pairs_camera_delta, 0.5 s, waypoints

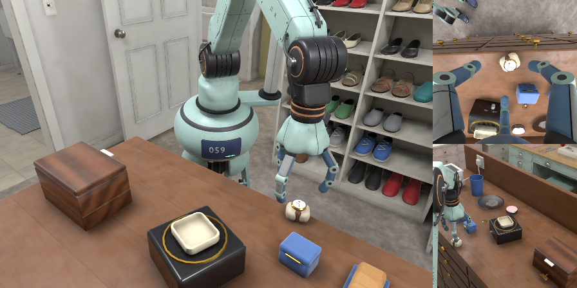R 161 80 640, 0 86 50, 34 48 -81, 91, tips 0 -54 147, 46 27 147, -46 27 147. Camera 1401, 0 -86 -51

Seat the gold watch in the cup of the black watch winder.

position x=+12 y=+19 z=+4 rotation rx=+0.0 ry=+4.3 rz=+2.2 grip=-12 thumb thumb_x=+0 thumb_y=+6 thumb_z=+0 index index_x=-4 index_y=-2 index_z=-1 middle middle_x=+4 middle_y=-2 middle_z=-1
